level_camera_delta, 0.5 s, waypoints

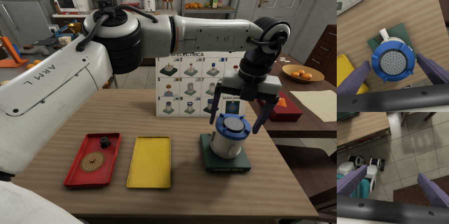R 391 106 -24, 0 100 0, 89 0 -45, 128. L 204 350 345, 0 100 0, 95 0 -32, 119. Base. Head 27 41. Camera 510, 0 66 76, 100 0 0

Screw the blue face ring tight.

R500500500 L500499499500377501500 B500500500
